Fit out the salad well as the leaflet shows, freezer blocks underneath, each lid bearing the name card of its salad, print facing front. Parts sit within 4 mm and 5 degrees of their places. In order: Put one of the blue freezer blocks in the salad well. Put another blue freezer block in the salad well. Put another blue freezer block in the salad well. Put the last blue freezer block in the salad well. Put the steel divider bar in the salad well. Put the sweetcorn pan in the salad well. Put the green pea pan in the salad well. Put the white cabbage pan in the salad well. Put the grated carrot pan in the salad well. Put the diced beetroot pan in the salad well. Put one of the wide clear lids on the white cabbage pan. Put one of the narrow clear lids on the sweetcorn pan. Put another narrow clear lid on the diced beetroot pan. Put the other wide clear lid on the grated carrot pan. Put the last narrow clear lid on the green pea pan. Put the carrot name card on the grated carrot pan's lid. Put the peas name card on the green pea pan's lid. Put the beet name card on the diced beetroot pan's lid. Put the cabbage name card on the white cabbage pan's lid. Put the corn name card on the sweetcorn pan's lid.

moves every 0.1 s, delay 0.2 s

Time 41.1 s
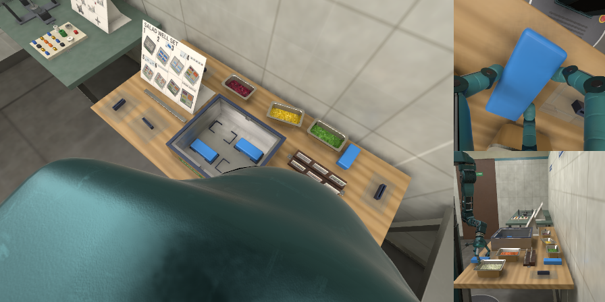C566 R559708240500600500424500565067t500453653i534520652m466520652e480641246

R506466531500485501500i492490497m508490497
R506479539500483500500i492489497m508489497
R504487543500481500500i492489497m508489497
R501490544500481500500t500518496i493489497m507489497
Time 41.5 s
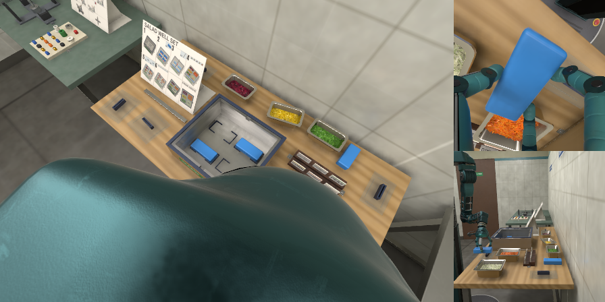C566 R561690247500600500417500556066t500453653i534519652m466519652e483642243

R497490544500480500500i493489497m507489497
R493490544501480500500i493489497m507489497
R490490544501481501500i494488497m506489497
R487490544501481501500i494488497m506488497
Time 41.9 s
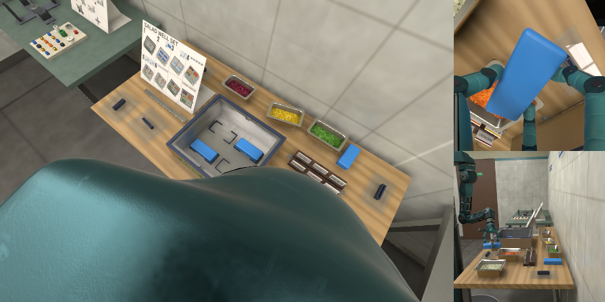C566 R561686265501600499405501532066t500453653i534519652m466519652e489643238

R483491544501481500500i495488497m506488497
R480491542501480500500i495488497m505488497
R476490541500480500500i495488498m505488498
R473490539501481500500i495488498m505488498
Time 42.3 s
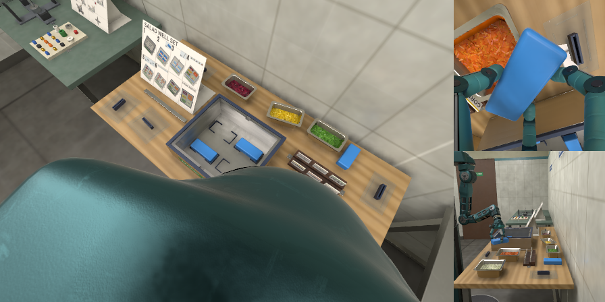C566 R556682282500600499400500505066t500453653i534519652m466519652e496644237

R469490537501481501500i495488498m505488498
R466490536501481501500i495488498m505488498
R463490533500480501500i495488498m505488498
R460491530500480501500i495488498m505488498
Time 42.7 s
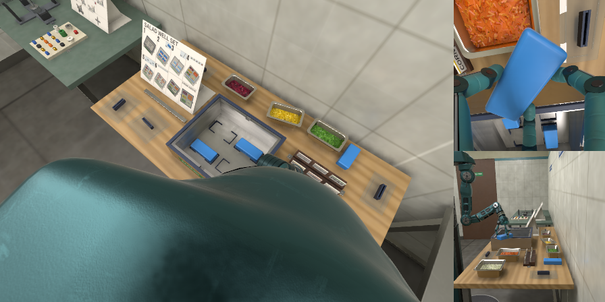C566 R545678298501600500402501478067t500453653i534520652m466520652e501645239

R457491527501481501500i495488498m505488498
R455493525501481500500i495488498m505488498
R453498521501481500500i495488498m505488498
R452505517500481501500i495488498m505488498
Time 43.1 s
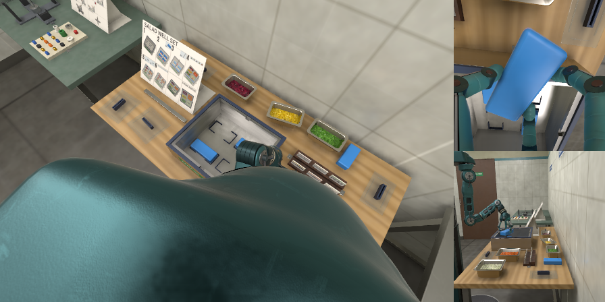C566 R529674310500600500412500452067t500453653i534520652m466520652e505645243

R454517513500482501500i495488498m505488498
R458530509500484501500i495488498m505488498
R470544505500489501500i495488498m505488498
R482551502500493501500i495488498m505488498
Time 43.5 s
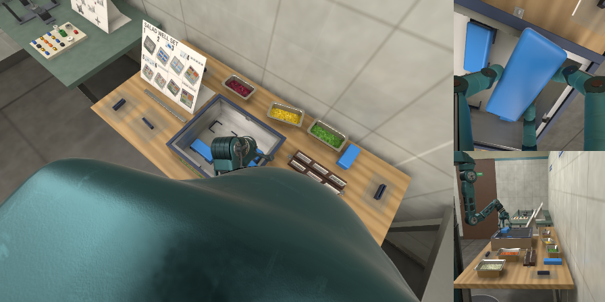C566 R510676318501600500428501431067t500453653i534520652m466520652e506645246

R492552501i495488498m505488498
R497548500501499501500i495488498m505488498
R500537500i495488498m505488498
R501524499i495488498m505488498
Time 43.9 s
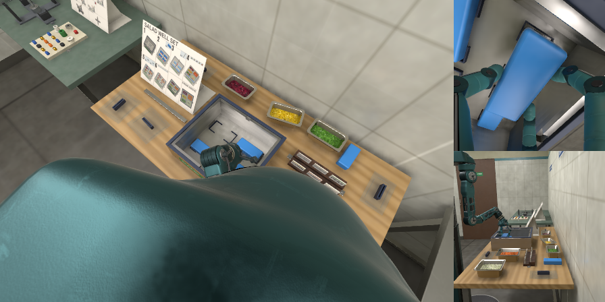C566 R502695319501600499436500423067t500453653i534520652m466520652e507645243

R501511500i495488498m505488498
Ri495488498m505488498
R500500500i495488498m505488498
Ri495488498m505488498
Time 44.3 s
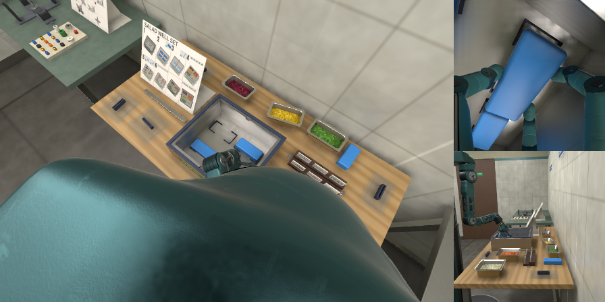C566 R501706319500600500436500423067t500453653i534520652m466520652e507645242

R500500500i495488498m505488498
R501501500501500498500i495488498m505488498
R501503499502500497500i495488498m505488498
R501504499503500496500i495488498m505488498
R502504499502500496500i495488498m505488498
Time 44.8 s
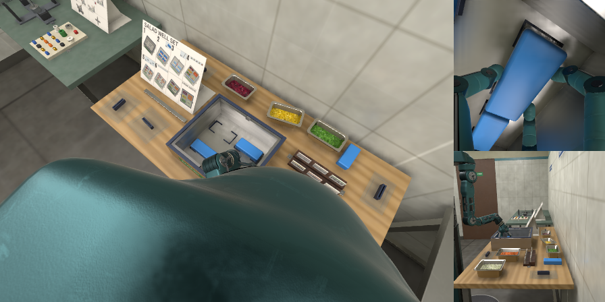C566 R502706319502600501436502423067t500453653i534520652m466520652e507645242

R501504499i495488498m505488498
R500504500i495488498m505488498
R500503500i495488498m505488498
R500502500i495488498m505488498
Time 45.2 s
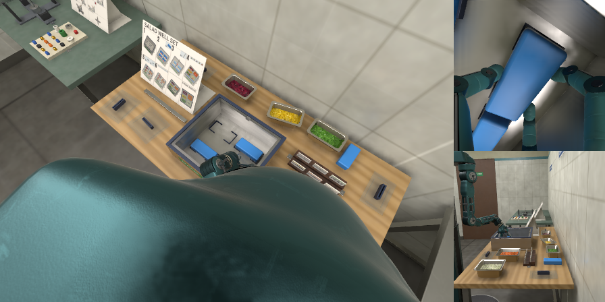C566 R502708319505600503436506423067t500453653i534520652m466520652e508645241

R498501499i495488498m505488498
R496501499500500501500i495488498m505488498
R497501500499500503500i495488498m505488498
R500502501499500504500i495488498m505488498
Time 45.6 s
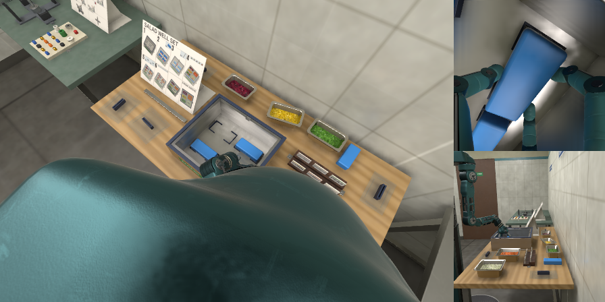C566 R502710319505600503437506423067t500453653i534520652m466520652e508645241

R502504501498500504500i495488498m504488498
R503505500498500503500i495488498m505488498
Ri495488498m505488498
R501501500i487492496m513492496
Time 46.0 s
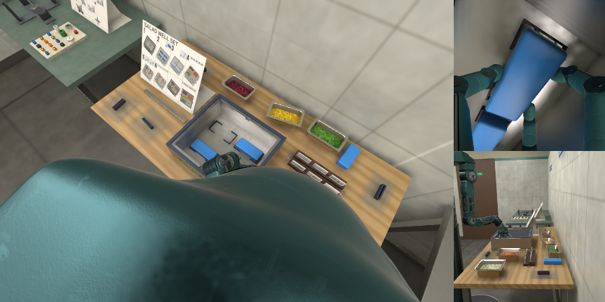C566 R502711319500600500436501423067t500453653i534520652m466520652e508645242

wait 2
Rt500514498i490494498m510494498
Rt500505499i497498499m503498499
Rt500499500i501501500m499500500
Rt500499500i502501500m498501500
Rt500499500i502501500m498501500
R500500500t500499500i503502500m497501500
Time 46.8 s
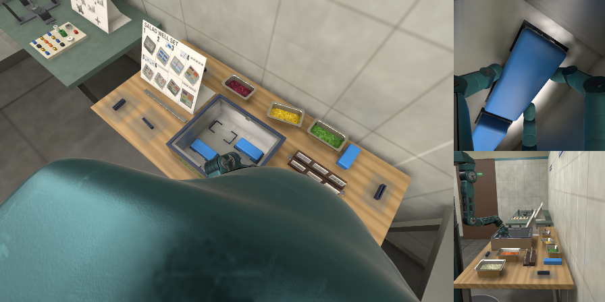C566 R502712319500600500436500423068t500451653i534520652m466520652e507645242

Rt500495500i507504500m493504500
Rt500492500i512507501m488507501
Rt500494500i509505501m490506501
Rt500499499m494503500
R500498500t500503500
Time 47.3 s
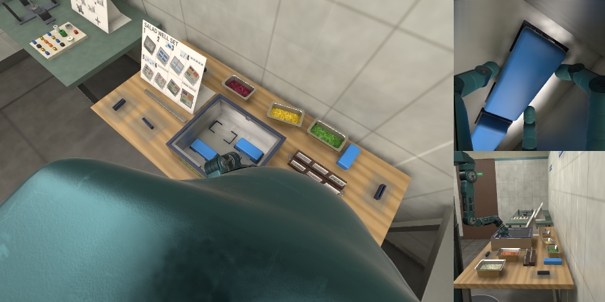C566 R502712319500600500436500423086t500444653i543525652m457525652e507645242

R500490500
R501480502500501500500
R507470509500506501500
R515464518499511501500
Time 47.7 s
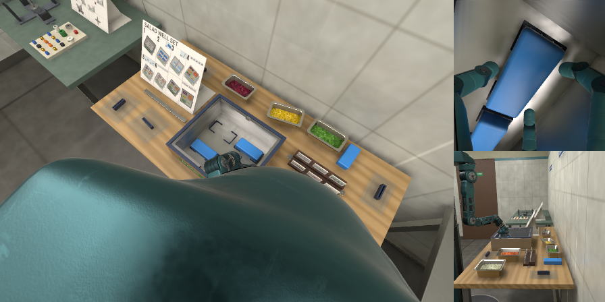C566 R502709319499600500436500423090t500446653i546526653m454527652e507645242

R523465525498515501500
R528468528497517502500
R533469529498519502500
R536469528498519502500
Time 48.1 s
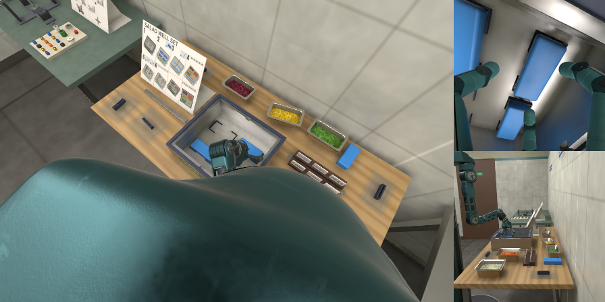C566 R509695327498600499425498434090t500446653i546526653m454527652e506645249

R539469526498519502500
R540469524499518502500
R542470521499518501500
R544471520499518501500
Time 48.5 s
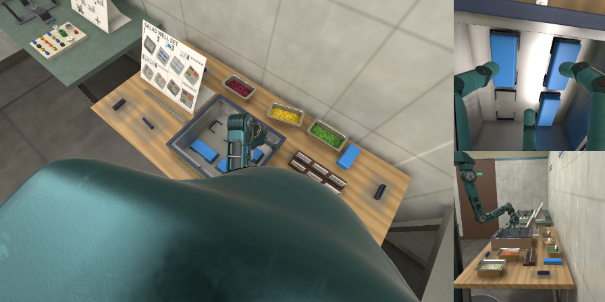C566 R524683338493600498410493457090t500446653i546526653m454527652e507643266

R546471517499518502500
R547471515499518502500
R548472512499517502500
R548473510500517502500
